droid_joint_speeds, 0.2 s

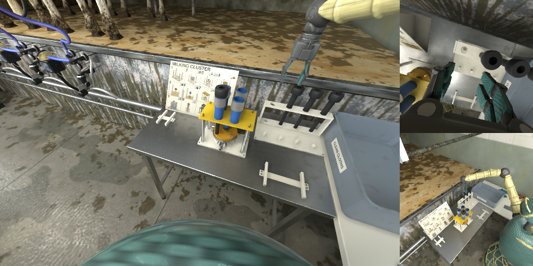R joints 143 32 28 86 -43 -73 37, 810 -332 311, -1 0 -100, -26 -97 0, 59. Torso joints 553. Camera 131 7 623, 70 7 -71, 10 -100 0

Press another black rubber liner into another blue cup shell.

[-0.18, 0.11, -0.07, -0.32, -0.06, -0.04, -0.32, 0.47, 0.004]
